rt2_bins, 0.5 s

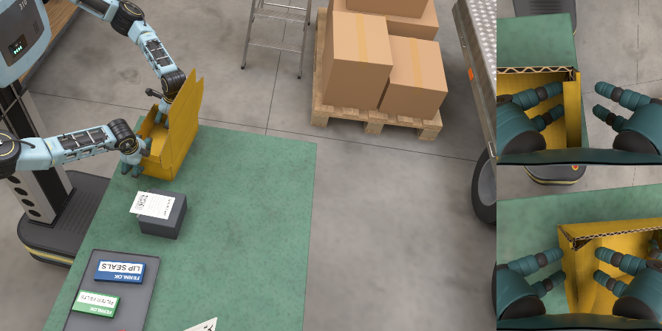R 464 -102 39, -1 34 -94, 5 94 34, 37, tips 19 -26 111, 19 26 111, -19 27 111, -19 -26 111. L 469 132 8, -24 14 -96, 8 99 12, 36, tips 19 26 111, 19 -27 111, -19 -27 111, -19 27 111. Base. Camera 945 -889 1135, -10 62 -78, 97 23 6

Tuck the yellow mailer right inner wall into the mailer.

0 126 120 113 76 148 131 170 128 128 128 128 128 128 128 128 128 128 128 128 128 128 128 128 128 128 171 128 128 128 128 128 128 128 128 128 128 128 128 128 128 128
